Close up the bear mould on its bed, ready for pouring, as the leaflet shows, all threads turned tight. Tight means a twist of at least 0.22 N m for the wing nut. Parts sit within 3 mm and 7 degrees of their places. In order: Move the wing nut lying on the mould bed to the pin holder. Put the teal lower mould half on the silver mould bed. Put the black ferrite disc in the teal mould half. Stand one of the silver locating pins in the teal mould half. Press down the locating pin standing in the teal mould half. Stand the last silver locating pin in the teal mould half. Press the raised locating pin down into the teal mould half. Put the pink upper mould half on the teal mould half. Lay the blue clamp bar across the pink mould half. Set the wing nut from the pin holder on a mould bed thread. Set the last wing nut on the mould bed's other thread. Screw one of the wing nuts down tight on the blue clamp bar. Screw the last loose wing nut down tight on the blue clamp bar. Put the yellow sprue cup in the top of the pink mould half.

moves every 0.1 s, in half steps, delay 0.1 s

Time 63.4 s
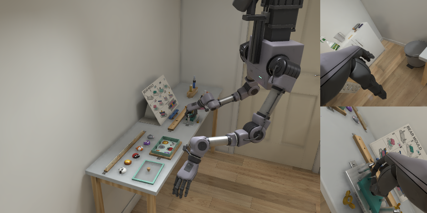C525 R557749729483595527401483497000t515536608i521551609m505545563r488543556l472540551e667685716 L527729510498600500566501575096t515512623i526395624m505394625r484394622l460398603e621682557

hold
hold
R502502501
hold
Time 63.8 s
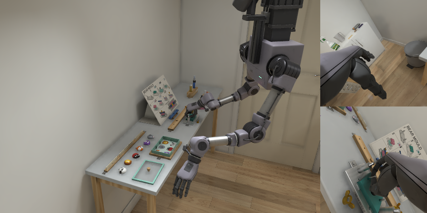C525 R557749729483595527401483497000t515536608i521551609m505545563r488543556l472540551e667685716 L527729510498600500566501575096t515512623i526395624m505394625r484394622l460398603e621682557

hold
hold
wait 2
R501504498
hold
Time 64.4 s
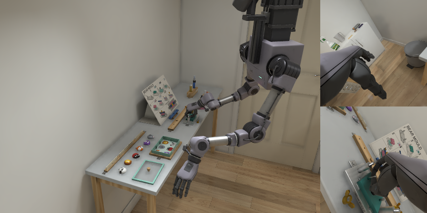C525 R557749729483595527401483497000t515536608i521551609m505545563r488543556l472540551e667685716 L527729511498600500566501575096t515512623i526395624m505394625r484394622l460398603e621682557

R501504498
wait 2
R501504498
hold
R501504498
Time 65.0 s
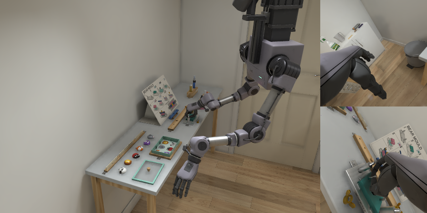C525 R557749729483595527401483497000t515536607i521551609m505545563r488543556l472540551e667685716 L526729511498600500566501575096t515512623i526395624m505394625r484394622l460398603e621682557

hold
R501504498
hold
hold
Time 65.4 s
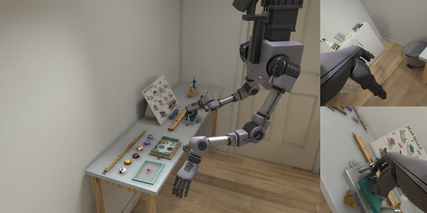C525 R557749729483595527401483497000t515536607i521551609m505545563r488543556l472540551e667685716 L526729511498600500566501575096t515512623i526395624m505394625r484394622l460398603e621682557

Rt501503500i500498499
Rt501500500i500499500
Rt500499500i500501500
R500504500
Rt500499500i500501500
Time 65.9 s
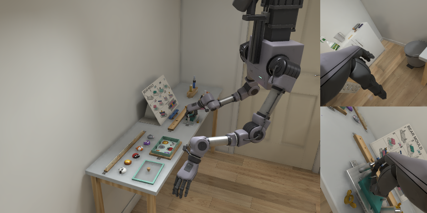C525 R557750729483595527401483497000t515535608i521552610m505545563r488543556l472540551e667685716 L527729510498600500566501575096t515512623i526395624m505394625r484394622l460398603e621682557

Rt500498500i500501500
Rt500494500i501506500m500500501
Rt500491501i501513500m500499505r500498505l500499504
Rt501493501i501511500m500500506r500499505l501498505
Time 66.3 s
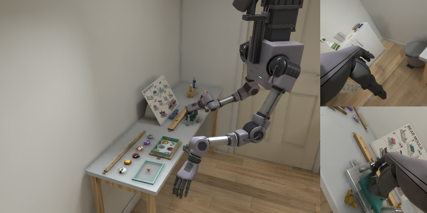C525 R557750729483595527401483497004t515532608i522556609m505545563r488543556l472540551e667685716 L527729510498600500566501575096t515512623i526395624m505394625r484394622l460398603e621682557

Rt501497500i501506500m500500506r500499505l500498507
Rt501501500m500500506r500499505
Rm500499505r500499505l500500503
hold
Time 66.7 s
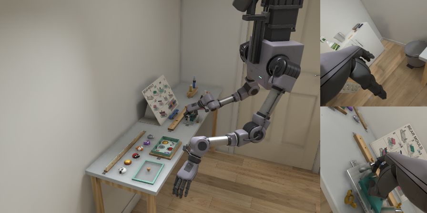C525 R557750729483595527401483497012t515527608i523565609m505544571r489540563l473537558e667685716 L527729510498600500566501575096t515512623i526395624m505394625r484394622l460398603e621682557

Rm500500502l500500501
hold
hold
R500486500
R500474500
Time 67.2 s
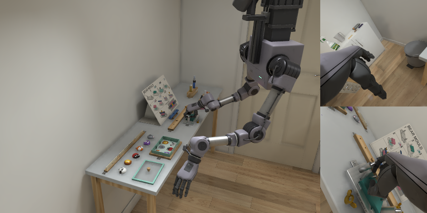C525 R557750729483595527401483497011t516528608i523565609m505544574r489540566l473538559e667685716 L527729510498600500566501575096t515512623i526395624m505394625r484394622l460398603e621682557

R502472501501500496500
R506478502503500490500
R512484504504496478500
R521492506508494468500
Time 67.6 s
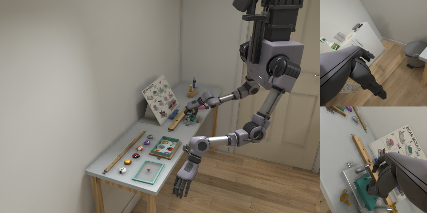C525 R559744729489595528401489497011t516528608i523565609m505544574r489540566l473538559e667684718 L527729510498600500566501575096t515512623i526395624m505394625r484394622l460398603e621682557

R522494507508492463500
R522498504506494464500
R515500504505496474500
R508504503504498485500
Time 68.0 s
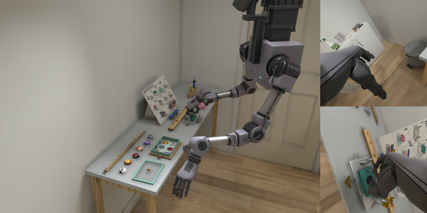C525 R564743731511594533401514492011t516528608i523565609m505544574r489540566l473538559e663684720 L527729511498600500566501575096t515512623i526395624m505394625r484394622l460398603e621682557

R504508501501498493500
R502510501
R500510500
R501512498
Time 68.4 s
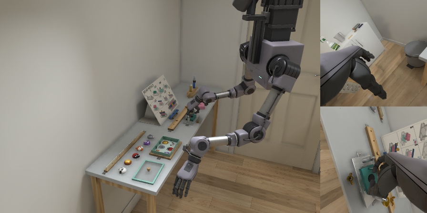C525 R565745731515593534402519491010t516528608i522564609m505544574r489540566l473538559e661685720 L527729511498600500566501575096t515512623i526395624m505394625r484394622l460398603e621682557

R504516498501502498500
R504516498i500502502
R504514498i500504503
hold
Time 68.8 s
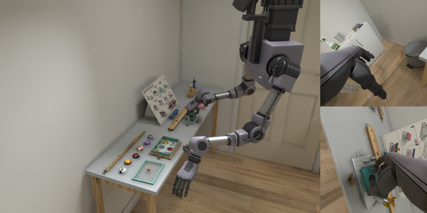C525 R564746730515593534402519491009t516528608i522562607m505544574r489540566l473538559e661685718 L526729511498600500566501575096t515512623i526395624m505394625r484394622l460398603e621682557

Ri501505504
Ri501506504
hold
R504512501i501507504
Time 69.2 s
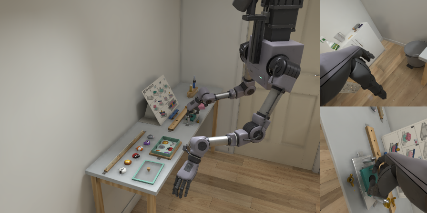C525 R564746730514593534402518491009t516528608i522562608m505544574r489540566l473538559e661685718 L526729511498600500566501575096t515512623i526395624m505394625r484394622l460398603e621682557

hold
R506514499i501507504
R507518501i501507504
R507518501i501508505
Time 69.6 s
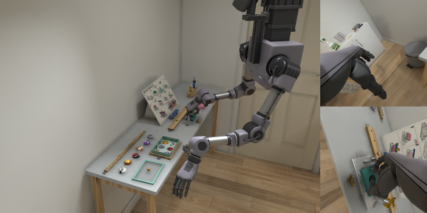C525 R564746730514593534402518491010t516528608i522563608m505544574r489540566l473538559e661685718 L526729511498600500566501575096t515512623i526395624m505394625r484394622l460398603e621682557

R507518501
R510518500
Ri501509505
hold
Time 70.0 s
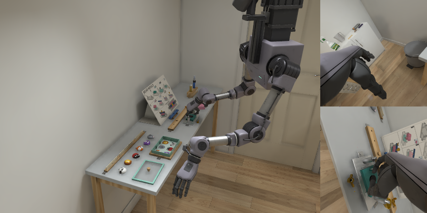C525 R564747730513593534402517491010t516528608i522563608m505544574r489540566l473538559e661685718 L526729511498600500566501575096t515512623i526395624m505394625r484394622l460398603e621682557

Ri501510506
R509516502
R507510501i501511506
R506504502
R506498502
R503492502
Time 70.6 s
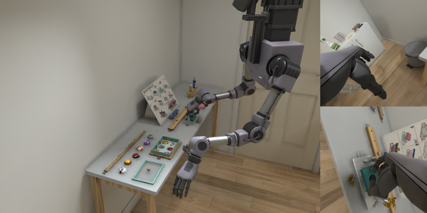C525 R564746730514593534402518491011t516528608i522565611m505544574r489540566l473538559e661685718 L527730511498600500566501575096t515512623i526395624m505394625r484394622l460398603e621682557

R500484500
R500476500i500502500
R500460500i500496497
R499450502i500493496
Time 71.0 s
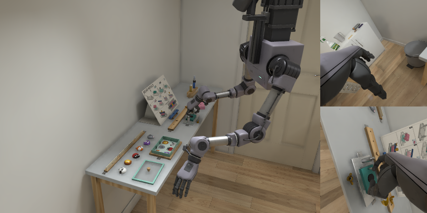C525 R565743730515593534402519491015t516528608i523573614m505544574r489540566l473538559e661685720 L526729510498600500566501575096t515512623i526395624m505394625r484394622l460398603e621682557

R499454502i500493496
R500470500
R501486498
Ri500499500
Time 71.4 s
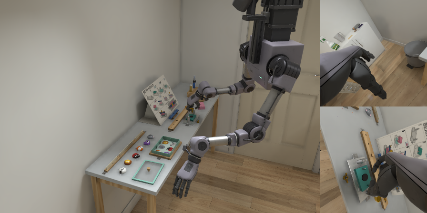C525 R565734731515593534402519491011t516528608i523565610m505544574r489540566l473538559e661682724 L527729511498600500566501575096t515512623i526395624m505394625r484394622l460398603e621682557

R500500500
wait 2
Rt500497504i500504506m500500504
Rt499487512i501517514m500504522
Rt499472516i503532515m500527543
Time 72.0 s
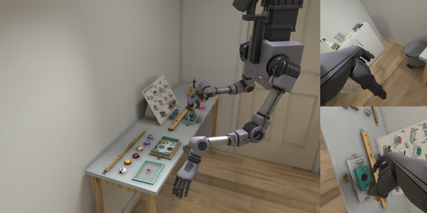C525 R565733731515593534402519491013t516527610i523567613m505543577r489540566l473538559e661682725 L527729510498600500566501575096t515512623i526395624m505394625r484394622l460398603e621682557

Rt500466511i503532509m500552545
Rt501473503i502524500m500556528
Ri501510498m500537508
Rt500494499m500518500
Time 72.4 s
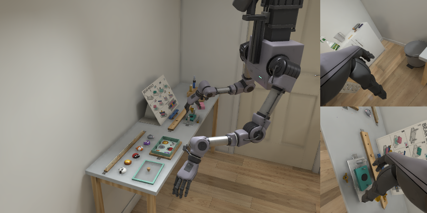C525 R565733731515593534402519491093t515492624i526603625m505595626r489540566l473538559e661682725 L527729510498600500566501575096t515512623i526395624m505394625r484394622l460398603e621682557

hold
hold
hold
B497495500
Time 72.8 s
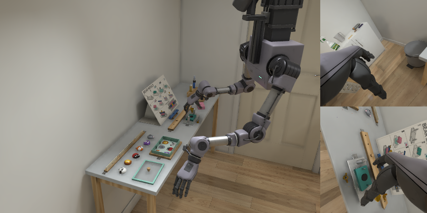C525 R565733731515593534402519491096t515488623i526605624m505606625r489540566l473538559e661682725 L527729510498600500566501575096t515512623i526395624m505394625r484394622l460398603e621682557

B492486500
B485475501
B479466501
B475459502
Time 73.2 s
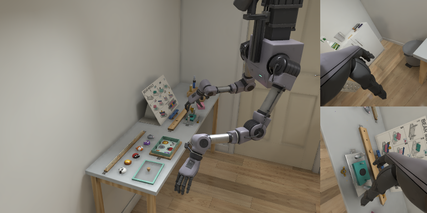C525 R568733738515593534402519491096t515488623i526605624m505606625r489540566l473538559e664682730 L530729518498600500566501575096t515512623i526395624m505394625r484394622l460398603e623682562

B471453502
B468447502
B467445502
B466444502
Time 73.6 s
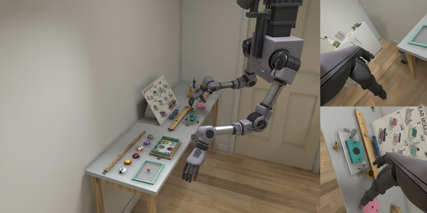C525 R578733760515593534402520491096t515488623i526605624m505606625r489540566l473538559e673682752 L541729540499600500566501575096t515512623i526395624m505394625r484394622l460398603e634682584

B467447502
B468449502
B471453502
B477461501
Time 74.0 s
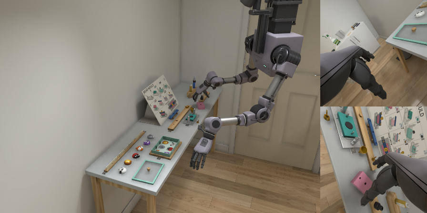C525 R589733785515593535402520490096t515488623i526605624m505606625r489540566l473538559e684682777 L554730564499600500565501576096t515512623i526395624m505394625r484394622l460398603e646682609

B482469501
B487478501
B492488501
hold
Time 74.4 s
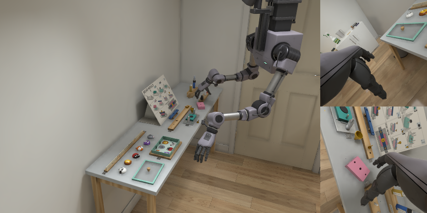C525 R595733798515593535402519490096t515488623i526605624m505606625r489540566l473538559e691682793 L560730577498600500565501576096t515512623i526395624m505394625r484394622l460398603e653682624

hold
hold
hold
hold
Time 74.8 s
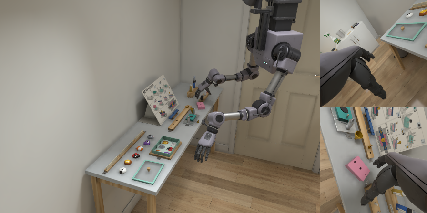C525 R595733798515593535402519490096t515488623i526605624m505606625r489540566l473538559e691682794 L560729577498600500565501576096t515512623i526395624m505394625r484394622l460398603e653682625

hold
hold
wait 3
R495504493497502510500t500506502i499493501m500497500
R490512487495504526500t500508502i499491501m500494500
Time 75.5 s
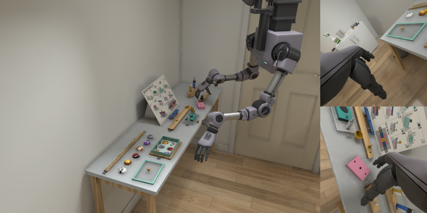C525 R595733798515593535402519490096t515488623i526605624m505606625r489540566l473538559e691682794 L560729577498600500565501576096t515512623i526395624m505394625r484394622l460398603e653682625

R486524479492508542500i499492501m500491500
R482534471489510553500t500504500i499494500m500490500
R487538475491506541500t500503499m500495500
R494536485496502522500t500503499m500496500
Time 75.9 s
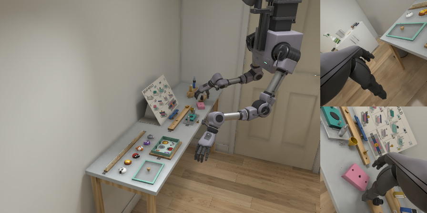C525 R590738794490595529401491495085t515496625i525595625m505597625r489540566l473538559e699683787 L560729577499600500565501576096t515512623i526395624m505394625r484394622l460398603e653682625

R494522495498500509500t500504500m500498500
Rt500504501i500498500m500496500
R500500500t499502500i500499500m500499500
Ri500500501
